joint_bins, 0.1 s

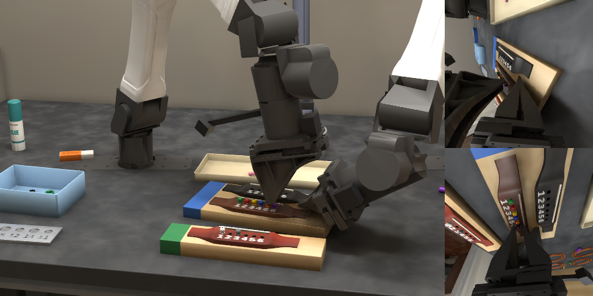R joints 43 15 104 49 83 -26, 311 -66 45, 7 22 -97, -94 35 1, 14. L joints 31 30 109 25 35 20, 293 -15 26, -29 -78 -55, 19 52 -84, 0. Camera 1317 -111 477, -94 -2 -34, -2 100 -1

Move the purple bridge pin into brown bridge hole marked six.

128 125 125 134 128 128 136 128 128 128 129 128 128 0
